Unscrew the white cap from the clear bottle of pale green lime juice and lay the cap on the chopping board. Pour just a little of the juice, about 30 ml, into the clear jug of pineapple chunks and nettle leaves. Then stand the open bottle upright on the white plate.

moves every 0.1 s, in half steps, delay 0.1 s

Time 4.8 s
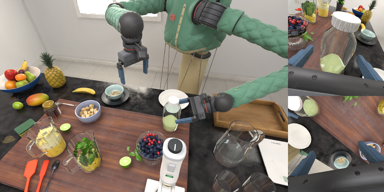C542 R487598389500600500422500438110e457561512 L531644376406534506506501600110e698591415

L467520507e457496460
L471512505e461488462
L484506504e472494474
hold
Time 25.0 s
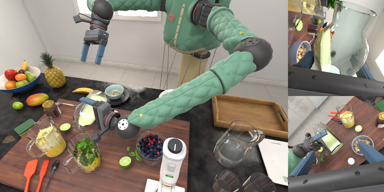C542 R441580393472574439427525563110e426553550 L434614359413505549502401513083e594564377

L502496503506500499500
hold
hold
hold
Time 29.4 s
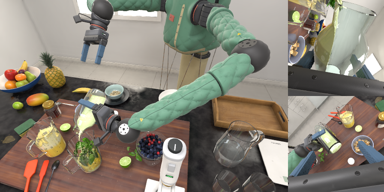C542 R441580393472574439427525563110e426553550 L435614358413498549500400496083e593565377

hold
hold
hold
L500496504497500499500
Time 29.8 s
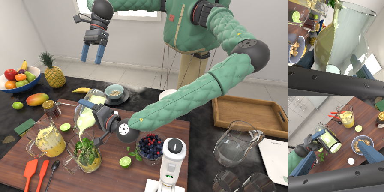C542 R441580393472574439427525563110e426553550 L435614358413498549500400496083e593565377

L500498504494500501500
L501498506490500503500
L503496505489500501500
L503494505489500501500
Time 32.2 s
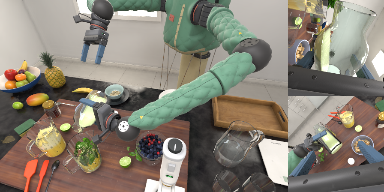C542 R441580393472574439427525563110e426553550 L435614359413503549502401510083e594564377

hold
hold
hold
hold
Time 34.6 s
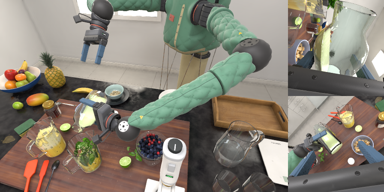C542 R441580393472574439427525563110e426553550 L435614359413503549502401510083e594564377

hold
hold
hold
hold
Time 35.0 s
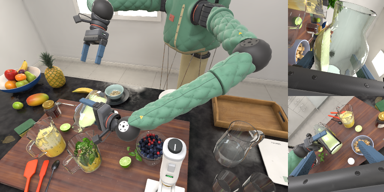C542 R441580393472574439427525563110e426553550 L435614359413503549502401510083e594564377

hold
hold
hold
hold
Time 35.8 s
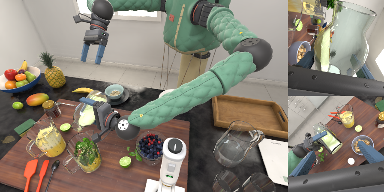C542 R440580393472574439427525563110e426553550 L434614359413506549503402517083e594564377

L504484507469500506500
L503482510464500506500
L503484510466498505500
L505484509466500505500
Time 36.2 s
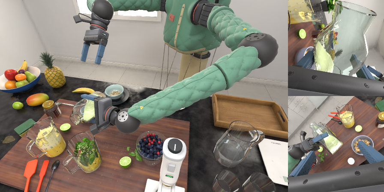C542 R441580393472574439427525563110e426553550 L435612360412514546507409542083e596560377

L512484514464502506500
L522486522464502506500
L534488529465502508500
L544490535467504507500e530498500
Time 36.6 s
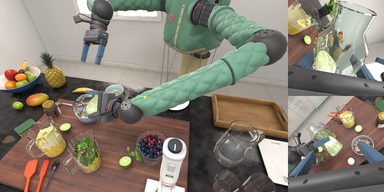C542 R440580393472574439427525563110e426553550 L439610364412523541513427567083e605557377

L557494544465506508500e539496501
L561494548467506507500
L567498550467506507500
L568498552467506507500
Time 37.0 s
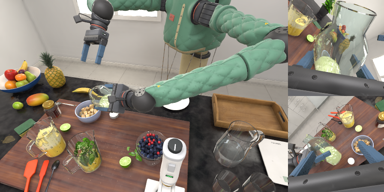C542 R441580393472574439427525563110e426553550 L450610372412527538518445581083e616556377

L568500552469508506500
L571502554473508506500e551508509
L573506558478508505500e556520510
L576510558482508505500e564536512
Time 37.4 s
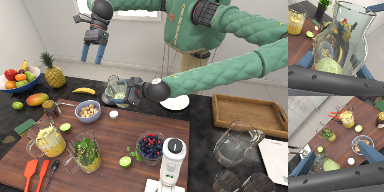C542 R441580393472574439427525563110e426553550 L467612385412532536526468591083e637558380

L580516561484508504500
L583520564487508505500
L584520565489508504500
L584520565490510503500
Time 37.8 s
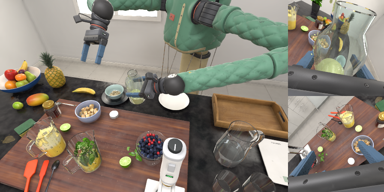C542 R441580393472574439427525563110e426553550 L482616396413532537531478593083e651564384

L584520568490510503500
L583522566490508503500
L585522567490508503500
L584522565490510503500e565528539
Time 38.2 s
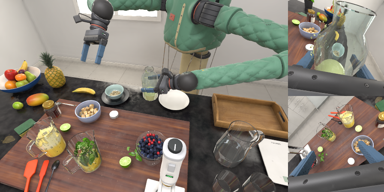C542 R441580393472574439427525563110e426553550 L500622410414533539537487592083e668571392

L584522565490510503500
L582522565490510503500
L582528565490508503500
L577534560491508505500
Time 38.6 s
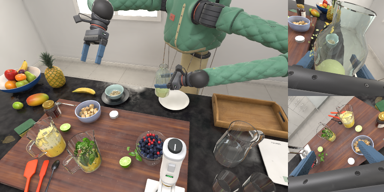C542 R441580393472574439427525563110e426553550 L518628423416534542543495590083e685577403

L570548555495506503500
L558560548497504499500
L548564537e514502513
L541564532e504494503
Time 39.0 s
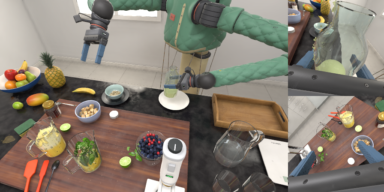C542 R441580393472574439427525563110e426554550 L533641434417534544546499589083e698580414

L529548523500500500500e493494495
L520532516e488492491
L510512510e490494490
hold
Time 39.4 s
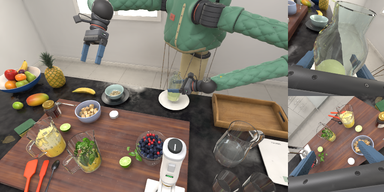C542 R441580393472574439427525563110e426553550 L538650437417534544546499589083e699578414

hold
hold
L501512502498500501500e484500484
L501528502496500500500e476500477
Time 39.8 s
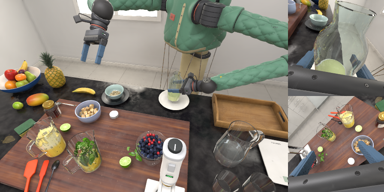C542 R441580393472574439427525563110e426554550 L538651438417534543546500589083e698578413

L501528502e474502478
L503518501e480502484
L504508503e484502488
Le487498489
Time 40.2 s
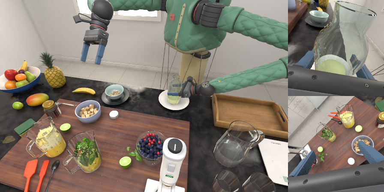C542 R441580393472574439427525563110e426553550 L538656437417534543546501589083e695578411

hold
hold
L502500503500500500527
hold
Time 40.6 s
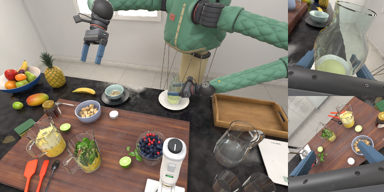C542 R441580393472574439427525563110e426554550 L538656437417534543546501589084e695577411

hold
hold
L504494503
L518486495
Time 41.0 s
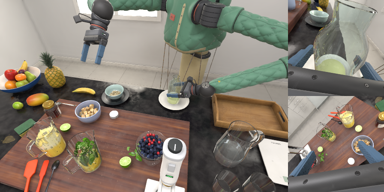C542 R441580393472574439427525563110e426554550 L538656437417534543546501589110e695577411

L535474485e524474519
L554462477e538468536
L559454474499500498500e547470547
L553444475497500495500
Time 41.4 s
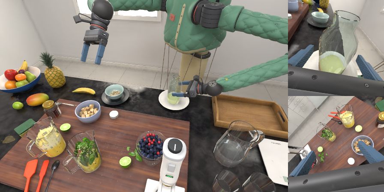C542 R441580393472574439427525563110e426554550 L548649432417535543546501589110e705571420

L544438480495500491500
L530430488492502486500
L516424496490502483500
L510420497489500481500
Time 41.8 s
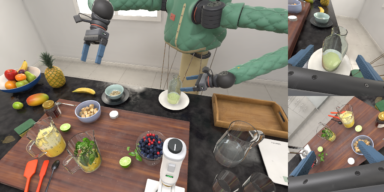C542 R441580393472574439427525563110e426554550 L555637429420544541547501588110e711561427

L507420501489498481500
L506432503490500483500
L505448502493500488500e495468503
L503472501497500495500
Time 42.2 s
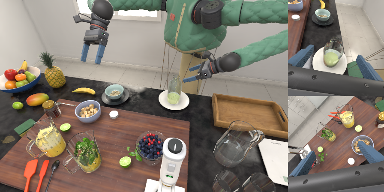C542 R440580393472574438427525563110e426554550 L556621428428558537546501589110e712542432

L501490502
L499498503500500500500
hold
L500496504
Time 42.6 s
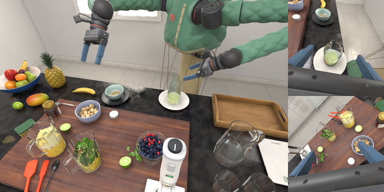C542 R441580393472574439427525563110e426554550 L556620428428559537546501589110e712542432

hold
hold
hold
hold
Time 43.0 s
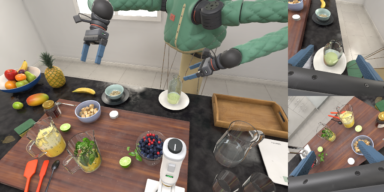C542 R441580393472574439427525563110e426554550 L556620428428559537546501589110e712542432

hold
hold
hold
hold
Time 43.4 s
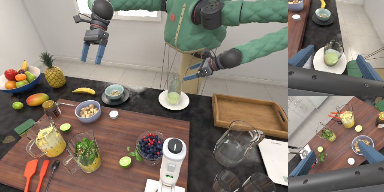C542 R441580393472574439427525563110e426554550 L556620428428559537546501589110e712542432

hold
hold
hold
hold
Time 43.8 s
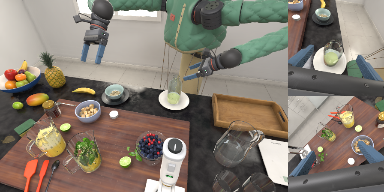C542 R441580393472574439427525563110e426554550 L556620428428559537546501589110e712542432

done
